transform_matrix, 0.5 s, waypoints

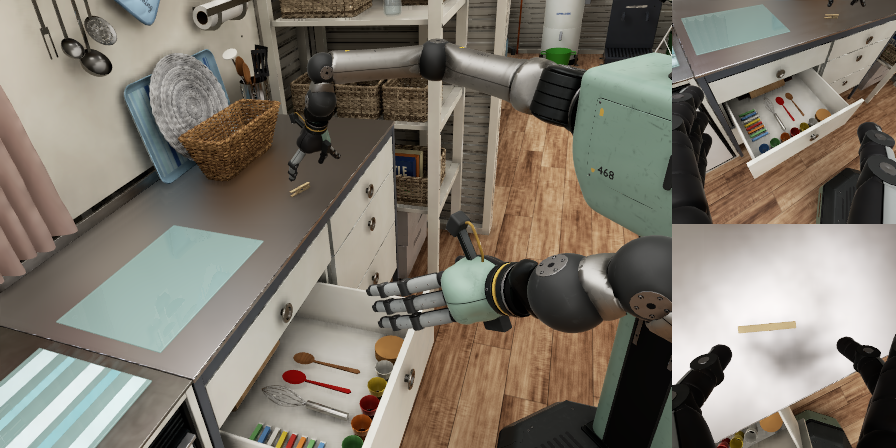R 470 -736 467, 11 -41 -90, -92 -38 6, 92, tips 0 -56 145, 23 97 134, 0 54 147, -23 97 134. L 570 50 637, 17 -86 -48, -98 -19 0, 126, tips 0 76 145, 23 -74 147, 0 -74 147, -23 -74 147. Camera 868 541 1095, -29 -80 -52, -92 39 -9
right matrix: 0.368 -0.923 0.108 0.470 -0.829 -0.379 -0.412 -0.736 0.422 0.063 -0.905 0.467; gripper: 0.092; thumb: 0.000 -0.056 0.145; index: 0.023 0.097 0.134; middle: 0.000 0.054 0.147; ring: -0.023 0.097 0.134
left matrix: 0.092 -0.981 0.170 0.570 -0.471 -0.194 -0.860 0.050 0.877 -0.001 -0.480 0.637; gripper: 0.126; thumb: 0.000 0.076 0.145; index: 0.023 -0.074 0.147; middle: 0.000 -0.074 0.147; ring: -0.023 -0.074 0.147

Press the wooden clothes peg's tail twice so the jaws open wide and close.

right matrix: 0.388 -0.915 0.114 0.472 -0.821 -0.399 -0.408 -0.757 0.418 0.065 -0.906 0.439; index: 0.023 0.102 0.129; middle: 0.000 0.054 0.146; ring: -0.023 0.102 0.129
left matrix: 0.091 -0.981 0.171 0.569 -0.470 -0.194 -0.861 0.050 0.878 -0.002 -0.479 0.637
